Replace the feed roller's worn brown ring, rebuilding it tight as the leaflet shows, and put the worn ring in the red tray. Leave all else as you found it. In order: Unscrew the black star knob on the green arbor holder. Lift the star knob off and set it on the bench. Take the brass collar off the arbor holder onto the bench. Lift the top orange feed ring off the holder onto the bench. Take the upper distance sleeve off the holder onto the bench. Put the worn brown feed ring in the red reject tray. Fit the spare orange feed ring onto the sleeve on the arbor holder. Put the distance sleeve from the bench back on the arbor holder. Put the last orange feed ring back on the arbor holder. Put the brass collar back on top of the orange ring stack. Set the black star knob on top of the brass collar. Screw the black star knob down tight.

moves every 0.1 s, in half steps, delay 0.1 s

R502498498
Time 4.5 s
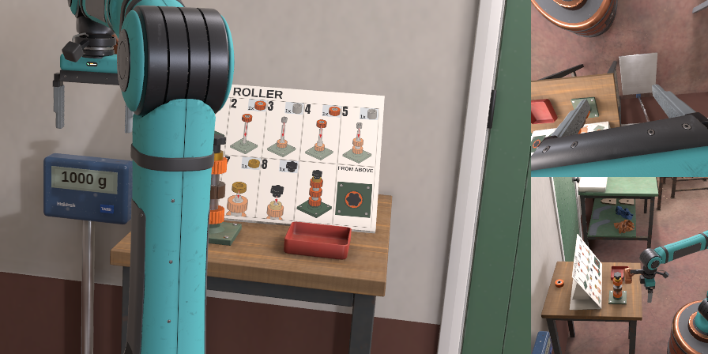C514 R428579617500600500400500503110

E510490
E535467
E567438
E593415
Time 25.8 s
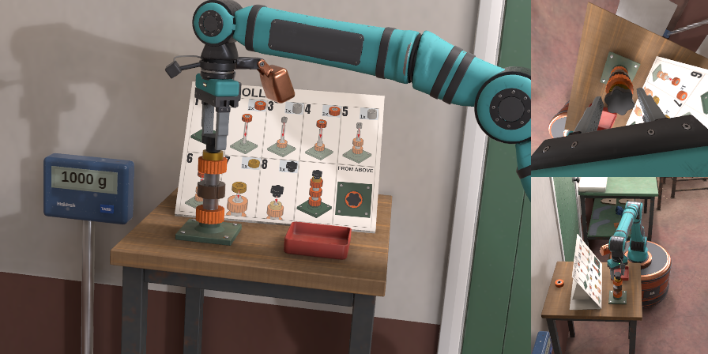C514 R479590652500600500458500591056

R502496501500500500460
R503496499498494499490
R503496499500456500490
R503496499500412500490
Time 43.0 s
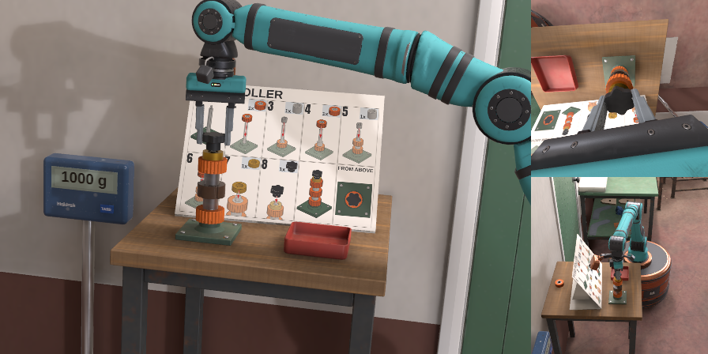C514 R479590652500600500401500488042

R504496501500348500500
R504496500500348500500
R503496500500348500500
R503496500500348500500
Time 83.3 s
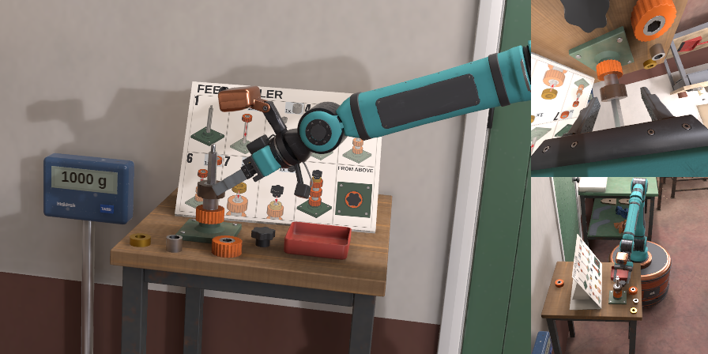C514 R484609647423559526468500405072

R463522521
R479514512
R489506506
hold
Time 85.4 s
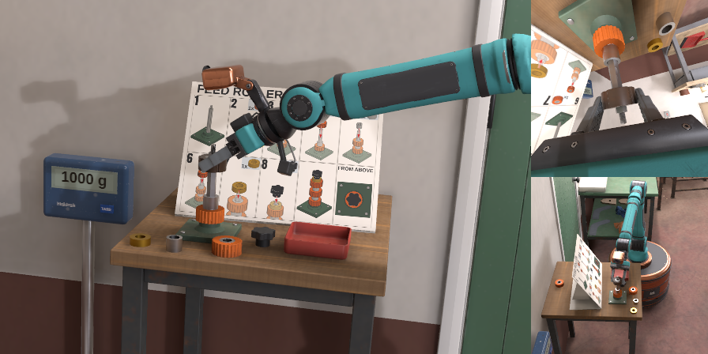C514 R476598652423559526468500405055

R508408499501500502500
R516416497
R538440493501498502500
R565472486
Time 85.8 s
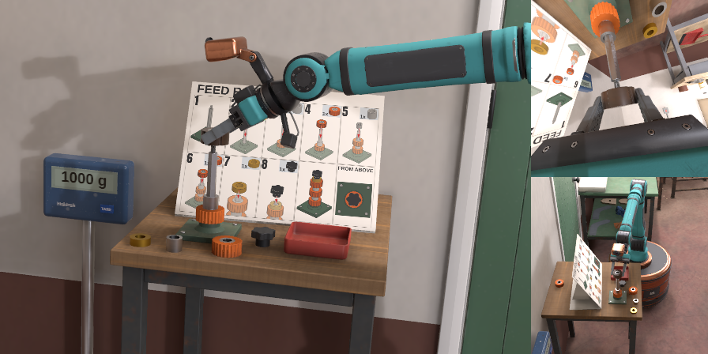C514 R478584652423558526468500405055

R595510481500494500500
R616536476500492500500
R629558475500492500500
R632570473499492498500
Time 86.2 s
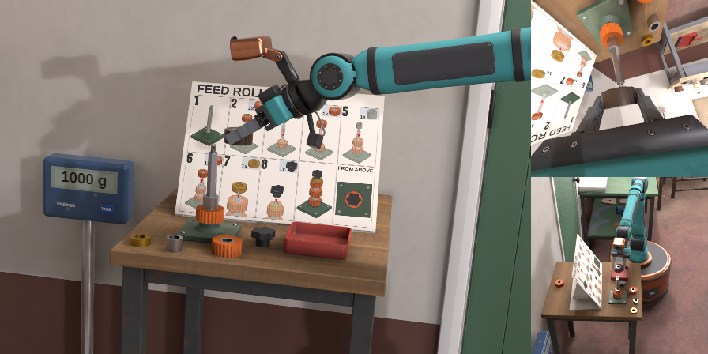C514 R491587649422558524471500404055

R630578473499492498500
R630582475499490498500
R628584477499490498500
R624584477500492500500
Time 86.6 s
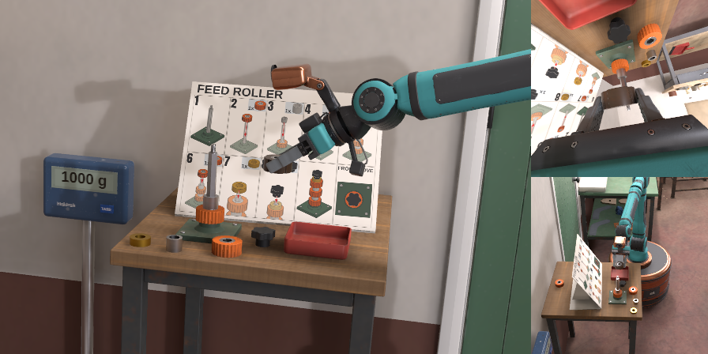C514 R513600645421558520476500403055

R610586479500492498500
R592588482
R563578488500496498500
R537562492
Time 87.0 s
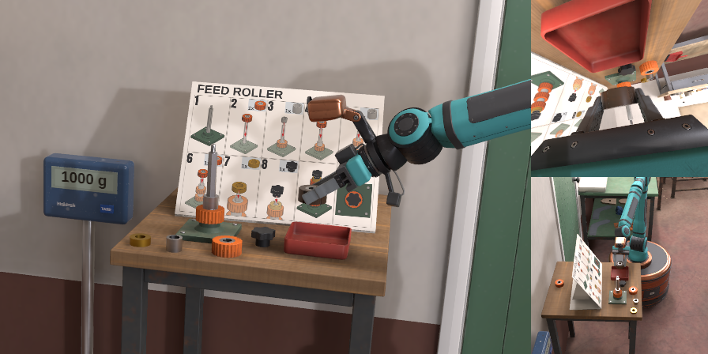C514 R527613642421558517479500402055

R518538496
hold
hold
hold
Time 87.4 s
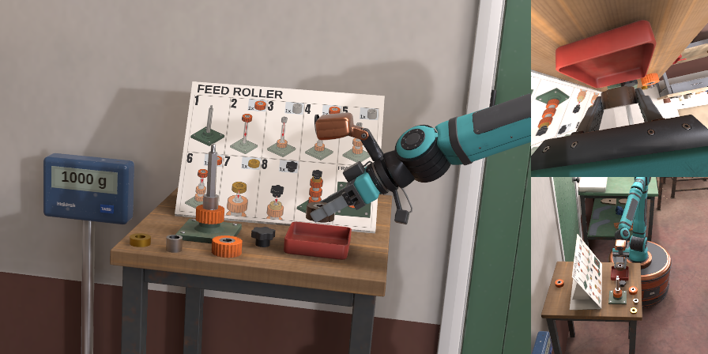C514 R529619642421559517480500402055

R502498500
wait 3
R502508500
R500524500
R500542500
R500556500
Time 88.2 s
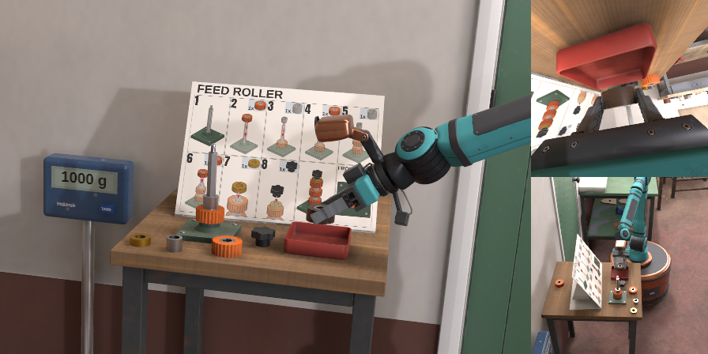C514 R529620642421559517480500402055

R502556500
R502550500
R502538500
R502528500
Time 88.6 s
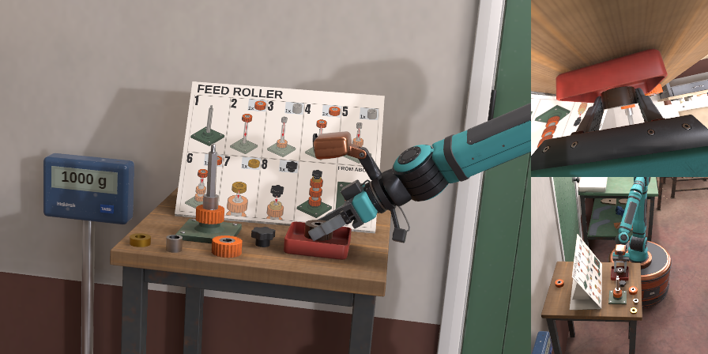C514 R529629642421559517480500402055

hold
hold
hold
hold
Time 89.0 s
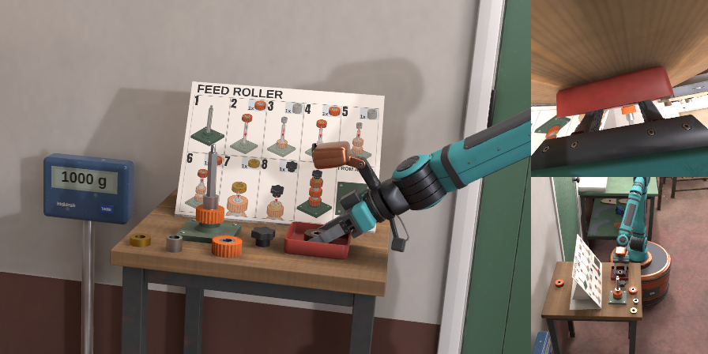C514 R529632642421559517480500402055

hold
R502498500500500500511
hold
hold
hold
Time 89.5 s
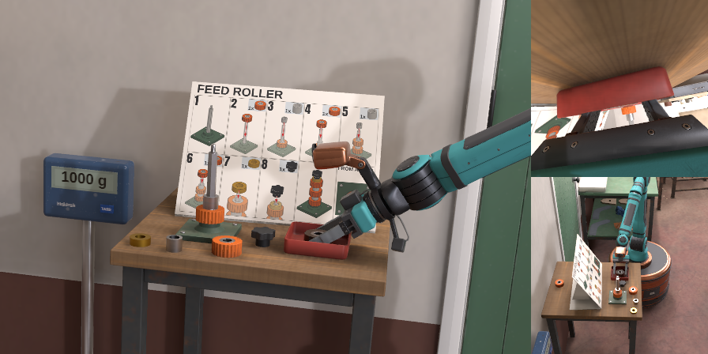C514 R529632642421559517480500402066

R502488500
R502470500
R507448503
R514428509
R536424525
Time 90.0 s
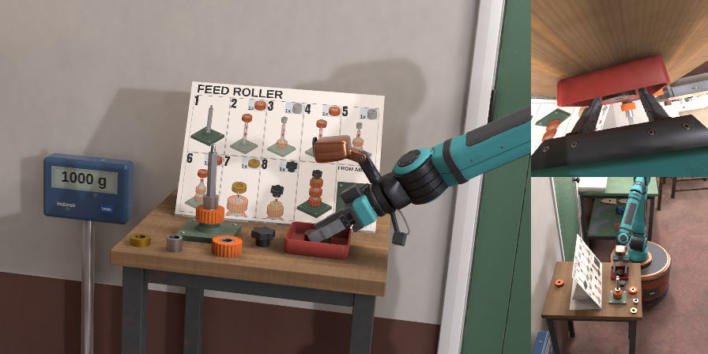C514 R530628642421559517480500402066

R565432548
R592444567500502502500
R611454581
R618458588500504502500
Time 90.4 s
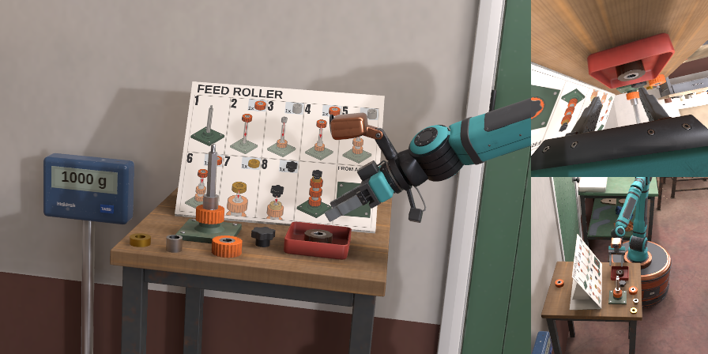C514 R539618649421558517479500402066

R620460591
R617460596500504500500
R611460603502504500500
R601462613502504500500
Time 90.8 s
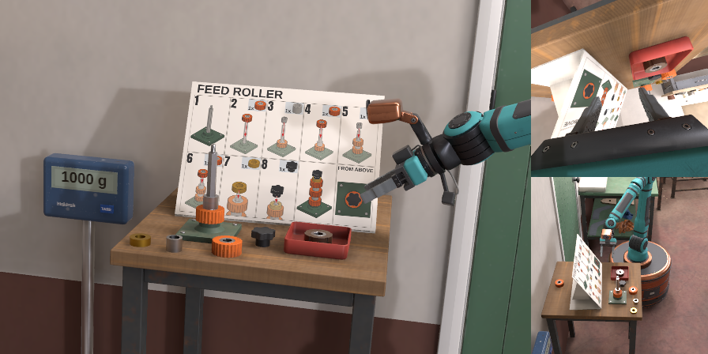C514 R557612663420558518478499402066

R588466624502504500500
R570468636500504500500
R551472644500504502500
R528476652500504502500
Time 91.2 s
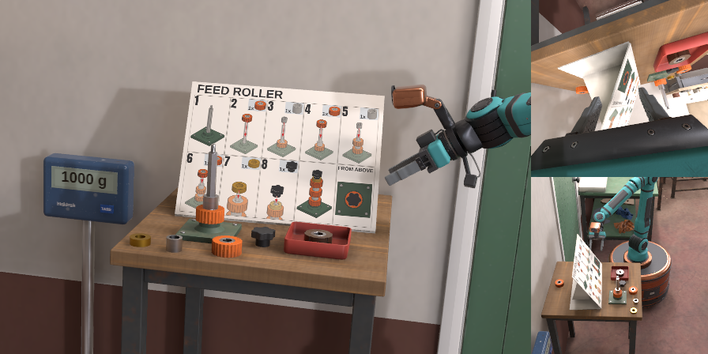C514 R570606684420557519476500403066

R507482655
R485486654502504500500
R466492651502504500500
R448496643502506501500
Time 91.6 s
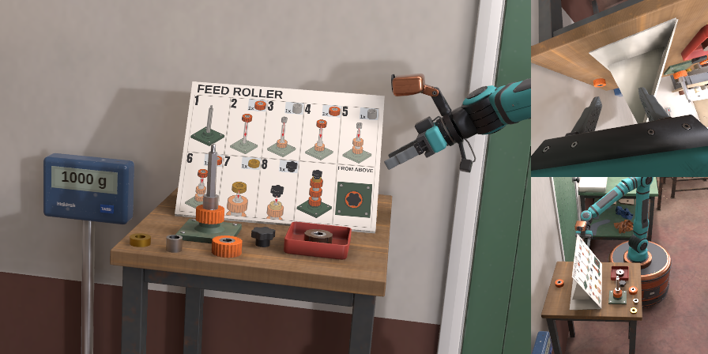C514 R571604705421557520475500403066

R430502634
R412510621
R394518606501504502500
R381524587501504502500
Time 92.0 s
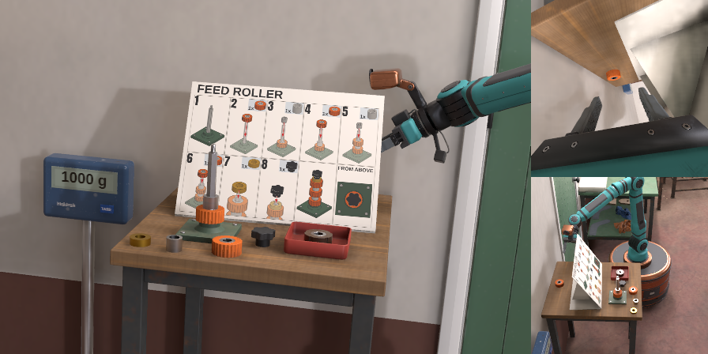C514 R560605726421557522473500404066

R370530570
R367532551502504501500
R368534535502504501500
R385530522
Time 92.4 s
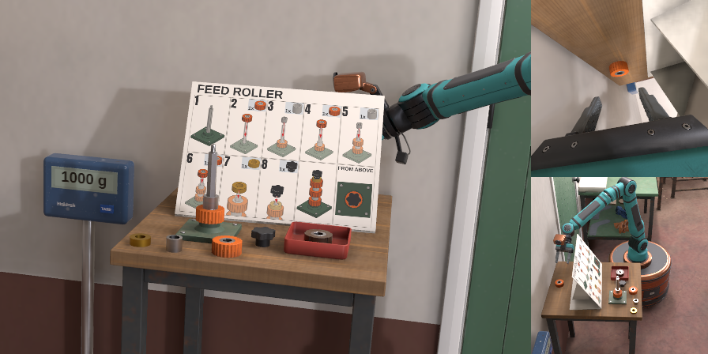C514 R541610737421557523471500404066

R412522512
R443514505501502502500
R469504501
hold
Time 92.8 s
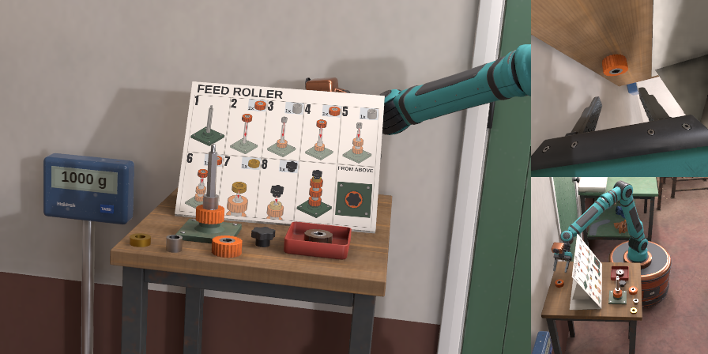C514 R527614740421557525470500405066

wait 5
R501498496
hold
R501496496
hold
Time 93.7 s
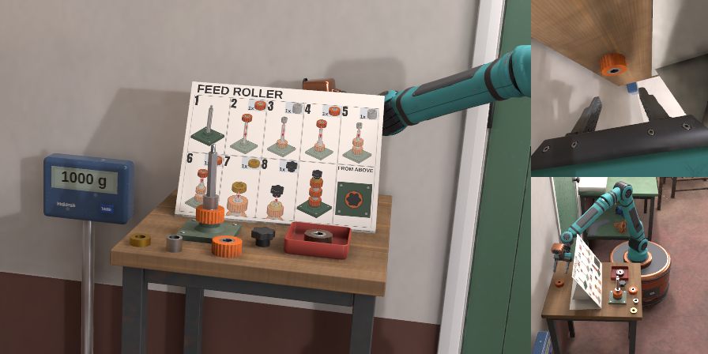C514 R526614739421556525470500405066

hold
R493512498500500500515
R485528500
R476550503
R469564508
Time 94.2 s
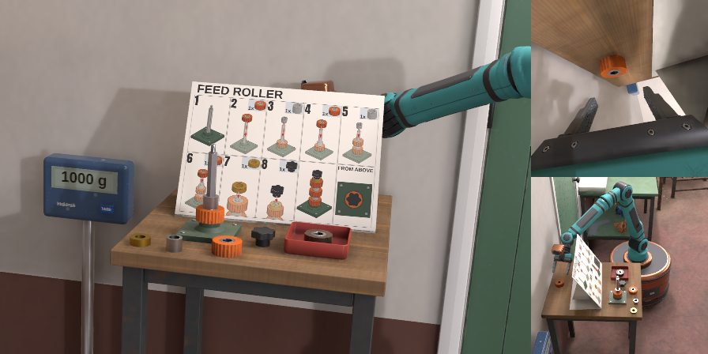C514 R524618740421556525470500405081

R467572508
R466572507
R470562505
R476548503
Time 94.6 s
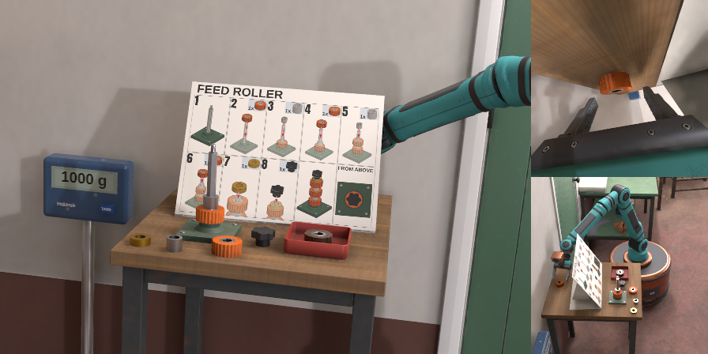C514 R520628741421556525470500405081

R484528503
R492514501
hold
hold
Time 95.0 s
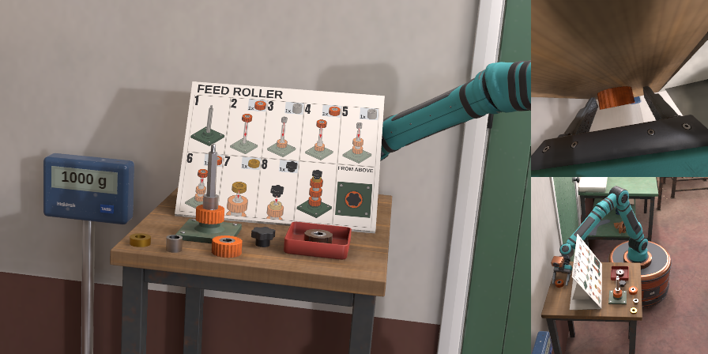C514 R517633742421556525470500405081

hold
R501498497501500502460
R501498497503500501460
R501496497502500499460
R503494497502500499460
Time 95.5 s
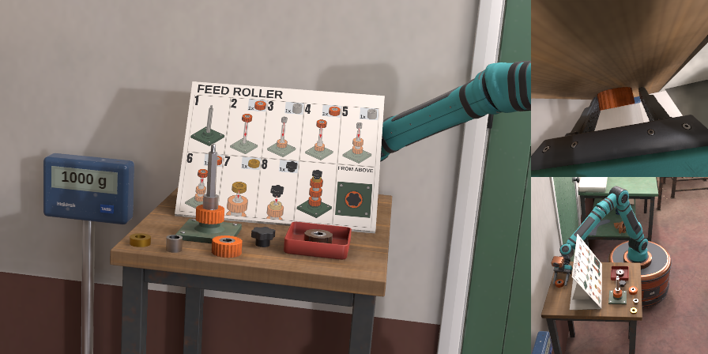C514 R517633742421556525470500405055

R511480494500498500490
R522464491500498500490
R536440487500496500490
R548424481500496500500
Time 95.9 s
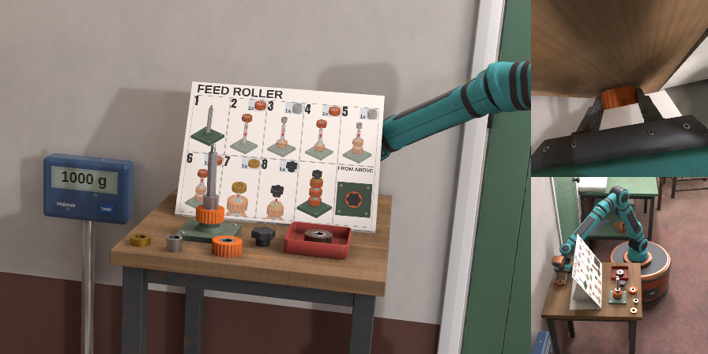C514 R519631741421556525470500404055

R569420472
R590420465
R612430454500502500500
R628438448500504500500
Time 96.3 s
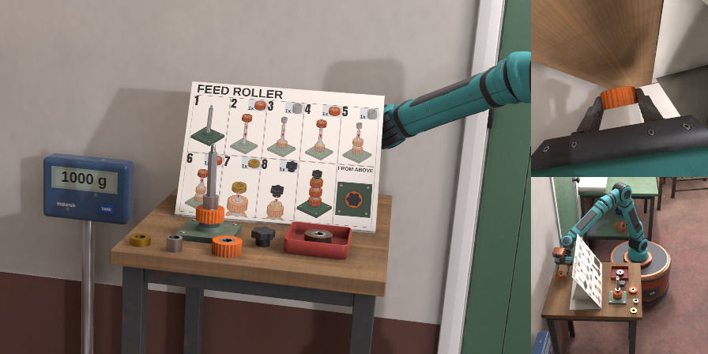C514 R527621738420556523472500404055

R635444443500506500500
R641446441500508500500
R640448440500508500500
R639446434499508498500
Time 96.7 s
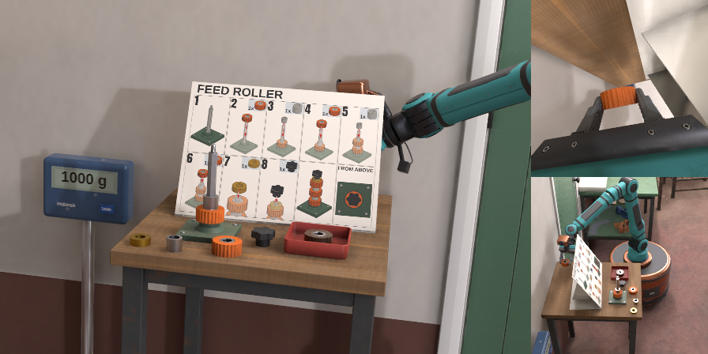C514 R550611729421555526469500405055

R630446423499510498500
R617444409499510498500
R594446388500510500500
R569446371502510499500
